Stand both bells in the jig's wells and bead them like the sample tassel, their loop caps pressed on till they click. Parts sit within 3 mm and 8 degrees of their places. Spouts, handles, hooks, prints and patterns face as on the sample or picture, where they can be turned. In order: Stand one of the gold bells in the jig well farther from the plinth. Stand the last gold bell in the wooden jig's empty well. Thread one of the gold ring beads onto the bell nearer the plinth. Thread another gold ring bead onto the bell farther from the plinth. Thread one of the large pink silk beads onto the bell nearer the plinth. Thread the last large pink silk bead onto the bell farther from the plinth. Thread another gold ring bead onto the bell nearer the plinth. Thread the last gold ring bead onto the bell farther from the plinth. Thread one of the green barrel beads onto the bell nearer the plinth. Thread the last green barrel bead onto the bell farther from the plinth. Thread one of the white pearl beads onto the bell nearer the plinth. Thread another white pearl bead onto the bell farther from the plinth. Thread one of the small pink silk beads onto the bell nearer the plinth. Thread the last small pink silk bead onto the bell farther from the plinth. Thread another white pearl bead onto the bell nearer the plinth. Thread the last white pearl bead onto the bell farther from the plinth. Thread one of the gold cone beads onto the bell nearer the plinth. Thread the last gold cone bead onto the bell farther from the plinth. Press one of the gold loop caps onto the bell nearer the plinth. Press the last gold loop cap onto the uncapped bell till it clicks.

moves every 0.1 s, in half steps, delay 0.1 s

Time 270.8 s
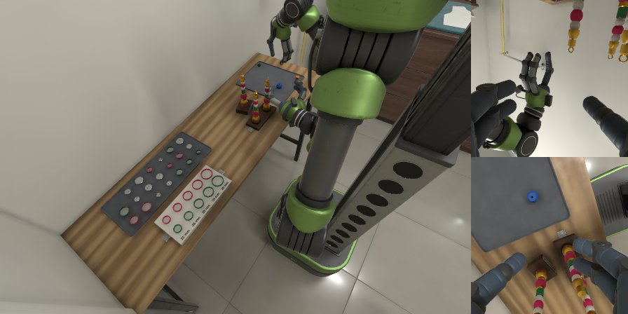C555 R534647476500600500559500419050t500466645i512533647m488533647e603645429 L533644423489500599401500489072t500545646i512456646m488457647e526631291

done
